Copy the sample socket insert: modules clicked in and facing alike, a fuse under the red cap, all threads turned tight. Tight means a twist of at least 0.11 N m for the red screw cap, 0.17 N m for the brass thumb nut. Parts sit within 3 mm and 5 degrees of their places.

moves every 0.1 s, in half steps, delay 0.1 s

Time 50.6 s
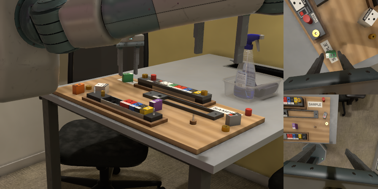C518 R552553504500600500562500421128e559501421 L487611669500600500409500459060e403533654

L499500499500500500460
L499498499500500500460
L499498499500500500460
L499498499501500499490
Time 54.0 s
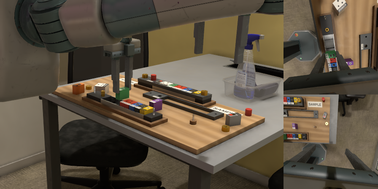C518 R552553504500600500562500421128e560501421 L485600577500600500571500571043e434529644

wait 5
L497506503
L494514503
L494524503
L496530501
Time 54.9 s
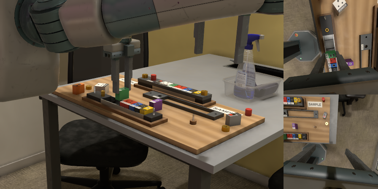C518 R552553504500600500562500421128e560501421 L485602578500600500571500571043e433531644

L497534500
L497534500
L497530500
L497526500
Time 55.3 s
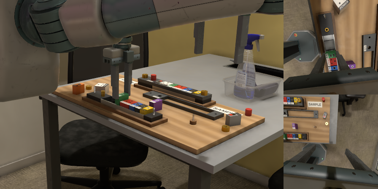C518 R552553504500600500562500421128e560501421 L485607578500600500571500571043e433534644

L497518500
hold
hold
hold
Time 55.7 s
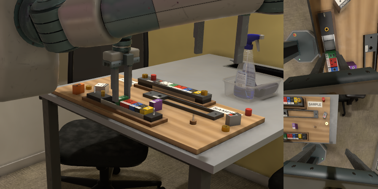C518 R552553504500600500562500421128e560501421 L485609578500600500571500571043e433535644

hold
hold
L499522501e500506500
L499534501
L499542501
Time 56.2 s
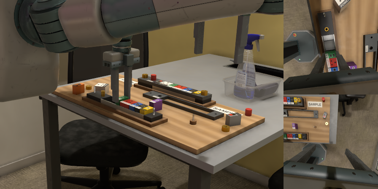C518 R552553504500600500562500421128e560501421 L485609578500600500571500571043e433535644

L497546500
hold
L499538501
L499522501
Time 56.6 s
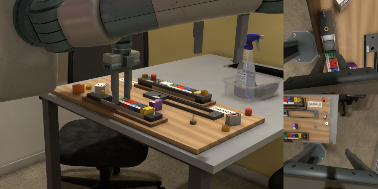C518 R552553504500600500562500421128e560501421 L485611577500600500571500570043e433535644

L497504500
L497500500
hold
hold
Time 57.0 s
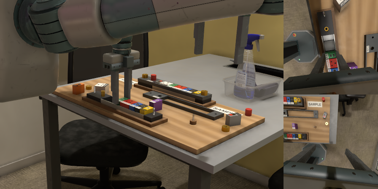C518 R552553504500600500562500421128e560501421 L485610577500600500571500571043e433535644

hold
hold
hold
L499500501500500500516
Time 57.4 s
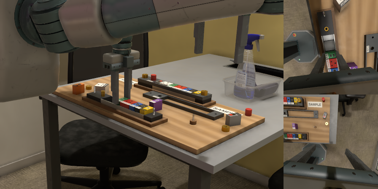C518 R552553504500600500562500421128e560501421 L485610577500600500571500571043e433535644

hold
hold
L497498500
L497492500
L497478500
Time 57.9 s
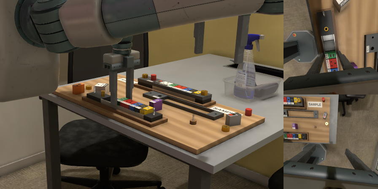C518 R552553504500600500562500421128e560501421 L485611578500600500571500571059e433535644

L496464504500492500500
L492454512500476500500
L483460529500448500500
L472472552500414500500
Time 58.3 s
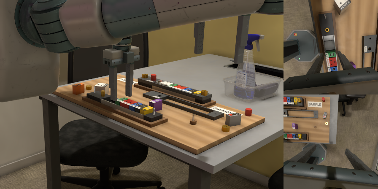C518 R552553504500600500562500421128e560501421 L485605579500600500566500576059e431532645

L459488580500386500500
L450496605500366500500e382502543
L440500622500358500500e366496540
L436500631500356500500
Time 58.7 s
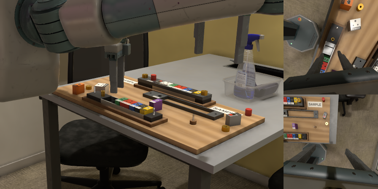C518 R552553504500600500562500421128e560501421 L478603592500600500507500600059e414531652

L434500630500354500500
L439498626500354500500
L445504609500362500500
L458514587500378500500
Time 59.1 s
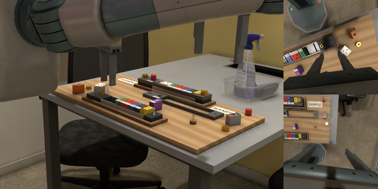C518 R552553504500600500562500421128e560501421 L468603614500600500430501571059e391531655

L469524558501406501500
L481528533501440501500e473508500
L489524515
L497514506501490499500
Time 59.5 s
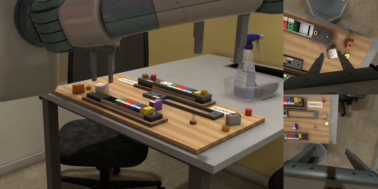C518 R552553504500600500562500421128e560501421 L463607624500600499404500527059e384533655

hold
hold
L499498499
hold
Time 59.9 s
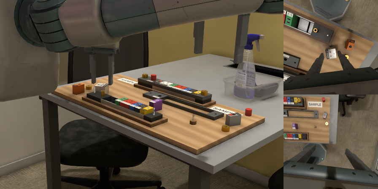C518 R552553504500600500562500421128e560501421 L463608624500600500403500525059e384533655

hold
hold
hold
L500498497
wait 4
L497510500
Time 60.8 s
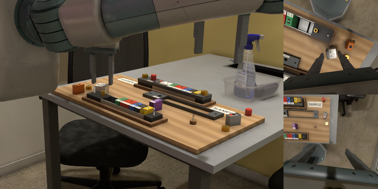C518 R552553504500600500562500421128e560501421 L463608624500600500403500525059e384533655

L497520500500500503500
L497522500
L497514500
hold
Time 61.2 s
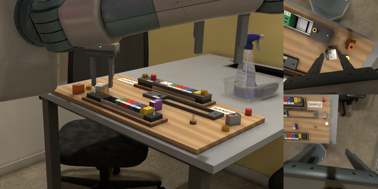C518 R552553504500600500562500421128e560501421 L463611624499600500403499525059e385535655

L499502499500500500460
L499500499500500500460
L499500499500500500460
L499500499500500500490
L499496499500500500490
L499486499500500500490
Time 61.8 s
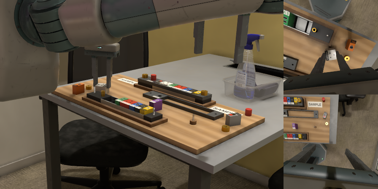C518 R552553504500600500562500421128e560501421 L463611624499600500403499525044e385535655

L499468499500502500500
L502440493501514499500
L506418483501534499500
L513416464500568500500
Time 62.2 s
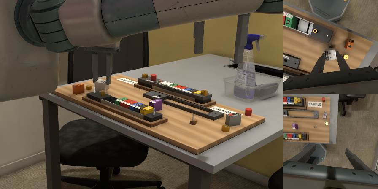C518 R552553504500600500562500421128e560501421 L463604623500600500405500532044e385532655

L521432443499602501500e548466502
L531458418499626501500e572476499
L539478400500640500500
L544492385500644500500
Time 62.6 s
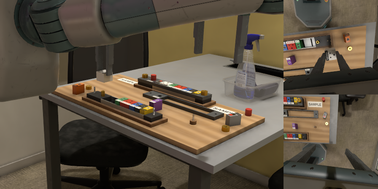C518 R552553504500600500562500421128e560501421 L468595612499600500443499582044e395527655

L547500379500646500500
L545506383497644500500
L539514394497642500500e607510472
L531520415497630500500e589508473
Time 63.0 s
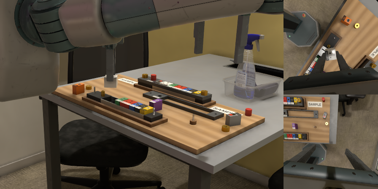C518 R552553504500600500562500421128e560501421 L476596592499600500523500597044e415528651

L523526436499612499500
L513522461499578499500
L507514480499544499500
L500508492
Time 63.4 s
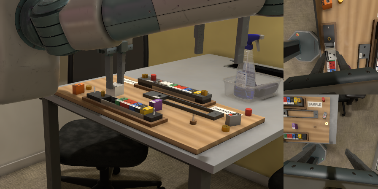C518 R552553504500600500562500421128e559501421 L479600584500600500569500572044e424530648

L499504499500506500500
hold
hold
L497498500
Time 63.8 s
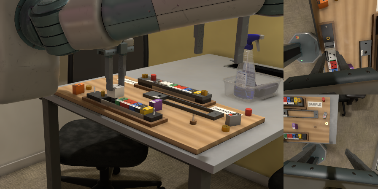C518 R552553504500600500562500421128e559502421 L479600584499600500571500570044e425530648

hold
hold
hold
L497498500
L496498501
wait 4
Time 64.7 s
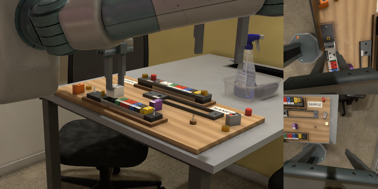C518 R552553504500600500562500421128e559502421 L479600584499600500571500570044e424530648

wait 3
L499506499
L499514499
L499524499
L497530500
L497534500
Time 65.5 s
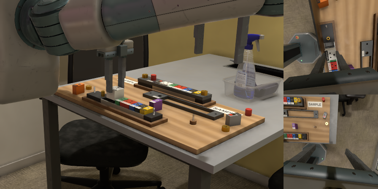C518 R552553504500600500562500421128e559502421 L479604584499600500571501570044e424533648

L497534500
L499528499
L499524499
L497516500
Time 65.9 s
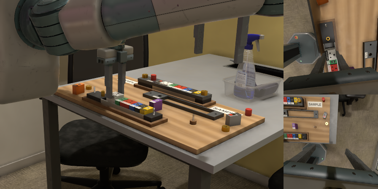C518 R552553504500600500562500421128e559501421 L479608584499600500571500570044e424536648

L497514500
hold
hold
L497520500
L497534500
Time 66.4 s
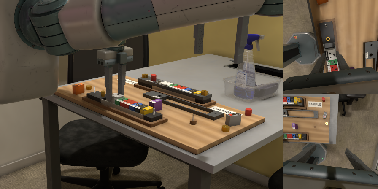C518 R552553504500600500562500421128e559502421 L479609584500600500571500570044e424536648

L497542500
L497542500
hold
L499538501
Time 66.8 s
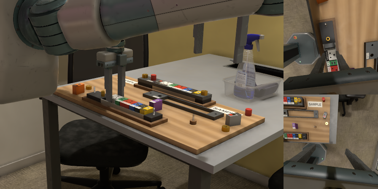C518 R552553504500600500562500421128e560501421 L479610584500600500571500570044e424537648

L499522501
L497504500
L497500500
hold
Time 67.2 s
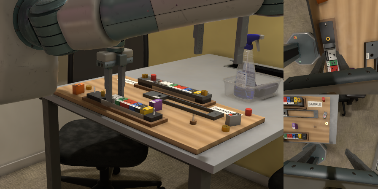C518 R552553504500600500562500421128e560502421 L479610584500600500571500570044e424537648

hold
hold
hold
hold
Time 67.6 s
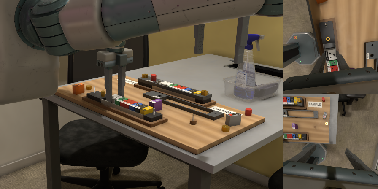C518 R552553504500600500562500421128e559502421 L479610584500600500571500570044e424537648

L499500499500500500512
hold
hold
hold
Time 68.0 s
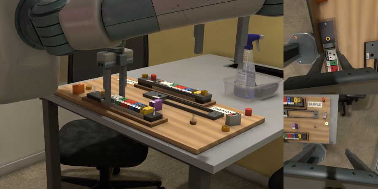C518 R552553504500600500562500421128e559502421 L479611584500600500571500570056e424537648

R497498500500508500460 L497492500
R500498503500524500460 L499478501
R501498507500552500460 L494452505
R504500513500586500462 L487422515
R508500517500614500500e501482518 L472394534
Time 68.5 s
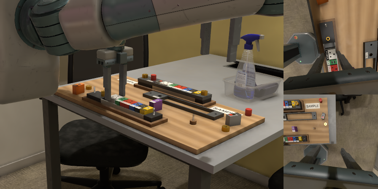C518 R553553505500600500547500412088e560501422 L479606584500600500571500570056e423533649

R510498523500632500500e500478521 L452378560
R514500530499638499500e503478527 L428382587
R518504538499642499500e504478534 L410402612
R521514543499642499500e506482543 L396432627
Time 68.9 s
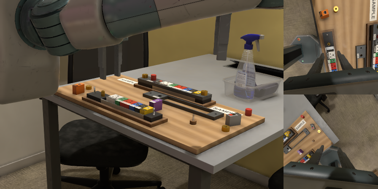C518 R555554509499600500475500403060e560497426 L471587594500600500571500570056e405522654

R526522549501644499500e506486546 L392464634
R530534554501644499500e509492549 L390488635
R533546557501644499500e510496556 L392504634
R535558560501642499500 L392510634
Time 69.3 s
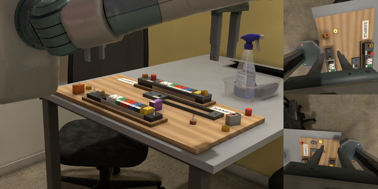C518 R560558517499600500412499453060e561495433 L453581617500600499571500570056e374521655

R535570560500642500500 L392514634
R534578561501642499500 L396512627
R535584560500644497500e512518570 L407510615
R535588560500644497500e511518571 L425508593
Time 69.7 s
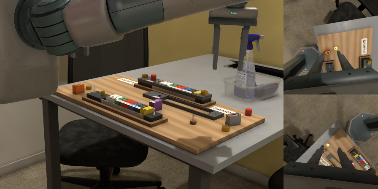C518 R565569528499600500405499533060e563498444 L436583639500600499571500570056e350524649

R535588560500644497500e509520573 L446504565
R533590557501642499500e508524571 L467502541
R532590552501642499500
R529588547501642499500
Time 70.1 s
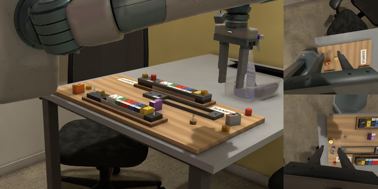C518 R571584538500600499460500592060e565501456 L427584650500600500571500570056e342525646

R526582541501644499500
R521576535501644499500
R517566528501642499500e500524551
R513556520501634499500
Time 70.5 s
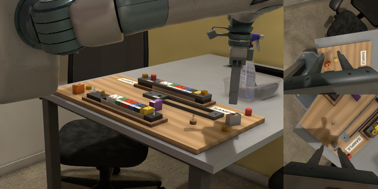C518 R576599545499600500540500591060e565506465 L426584650500600500571500570056e342525646

R509544516500620497500
R507532510500592500500
R504522507500558500500
R503512500500528500500
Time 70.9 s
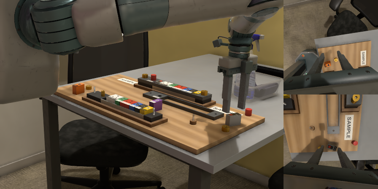C518 R577606548500600500588500548060e565508470 L426584650500600500571500570056e342525646

hold
R500500497
hold
hold
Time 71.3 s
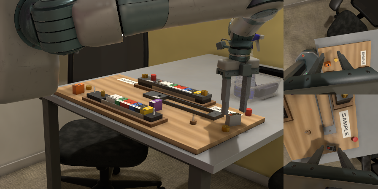C518 R578607548500600500591500541060e565508470 L426584650500600500571500570056e342525646

hold
hold
hold
R500498497 L502496496
R502498496
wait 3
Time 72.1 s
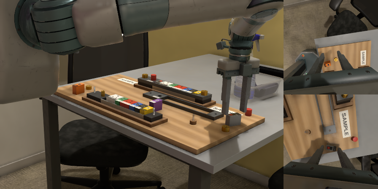C518 R578607548500600500591500541060e565508470 L427584650500600500571500570056e342525646

hold
R500512497
R501524499
R501528499
R501518499 L500498497
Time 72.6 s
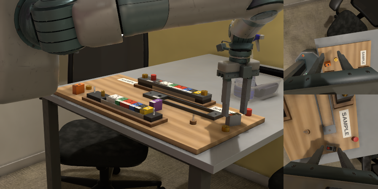C518 R578610548500600500591500541060e565510470 L427584650500600500571500570056e342525646

R499508499
R499500499501500499460
R497498497501500499460
R500498497500500500460
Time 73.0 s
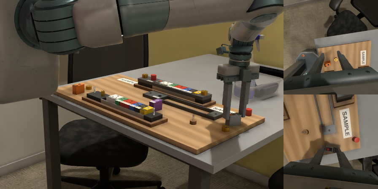C518 R578612548500600500591500541044e565511470 L427584650500600500571500570056e342525646

R500498497501500501490
R499496499501498501490
R486486502500486500490
R470468508500466500500
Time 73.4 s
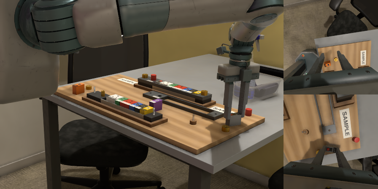C518 R578611548500600500590500543043e565511470 L427584650500600500571500570056e342525646

R439440523500430500500
R409418534500400500500e488454522
R377416547500376500500
R356430556500364500500
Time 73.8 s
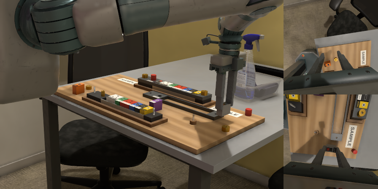C518 R565600554500600500559499580043e564504473 L427584650500600500571500570056e342525646

R343458559499360501500
R339480560499358501500
R339494560500358503500e471502596
R339498560501358501500
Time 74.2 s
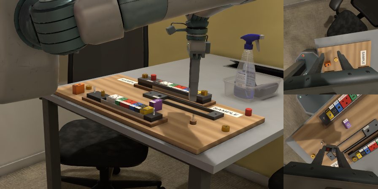C518 R539595564501600499482501598043e560502486 L427584650500600500571500570056e342525646

R339498560501358501500
R339498560501358501500
R340498562501358501500
R340500562500358503500e436518617
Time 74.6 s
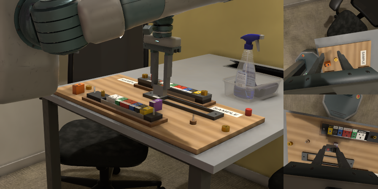C518 R512595575500600500416501554043e552503504 L427584650500600500571500570056e342525646

R340498562501358501500
R341498561501358501500
R354498554501362501500
R372502546501370501500
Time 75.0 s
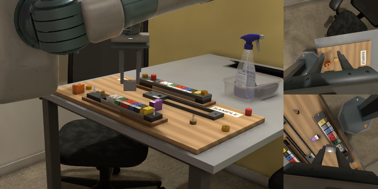C518 R486595585500600500403500475043e540506523 L427584650500600500571500570056e342525646

R406510534501396501500
R437522523501426501500
R468528510501460501500
R486528502
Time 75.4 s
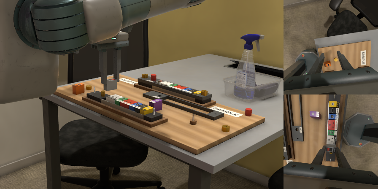C518 R473598590500600500427500431043e532511532 L427584650500600500571500570056e343525646

R496520498
hold
hold
hold
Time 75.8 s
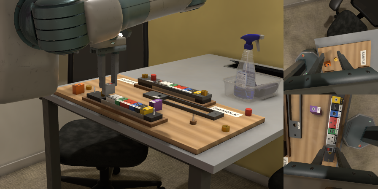C518 R472601590500600500429500430043e532513533 L427584650500600500571500570056e343525646

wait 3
R500506497501498499500
R500514497
R500524497
R500528497
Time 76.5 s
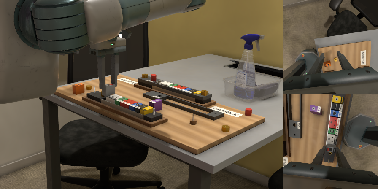C518 R472603590500600500429500429043e532514533 L427584650500600500571500570056e343525646

R500532497
R500532497e495520507
R499530499500500500500e495518507
R500526497e495516507
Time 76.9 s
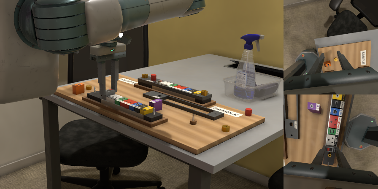C518 R472608590500600500429500429043e531517534 L427584650500600500571500570056e343525646

Re496510504
Le500502500
hold
hold
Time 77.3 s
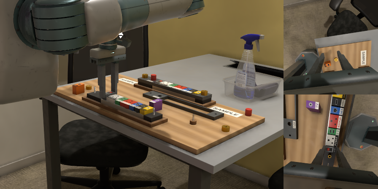C518 R472609590500600500429500429043e531517534 L427584650500600500571500570056e343525646

hold
hold
R500520497
R500534497
R500542497
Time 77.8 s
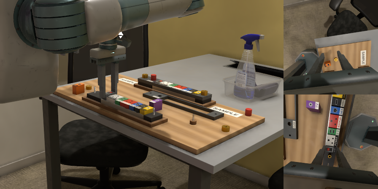C518 R472610591500600500429500429043e531517534 L427584650500600500571500570056e343524646

R500544497
R500540497
R500538497
R500520497
